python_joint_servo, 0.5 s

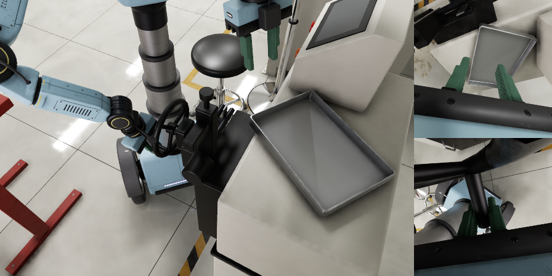R joints 64 30 -122 97 -121 34 -140, 309 -85 137, -2 32 -95, 68 -69 -25, 18. L joints 109 35 -98 103 -86 91 -102, 467 158 559, 19 10 -98, -19 98 7, 44. Torso joints 394. Camera 908 -78 964, -57 16 -81, 29 96 -2
right.servo_j([1.120, 0.517, -2.131, 1.697, -2.117, 0.593, -2.438])
right.gripper.move(0.018)
left.servo_j([1.904, 0.609, -1.716, 1.802, -1.508, 1.580, -1.781])
left.gripper.move(0.044)
torso.move(0.394)

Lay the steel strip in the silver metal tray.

right.servo_j([1.239, 0.604, -2.147, 1.755, -1.953, 0.596, -2.572])
right.gripper.move(0.012)
left.servo_j([1.850, 0.323, -1.887, 2.063, -1.859, 1.692, -0.869])
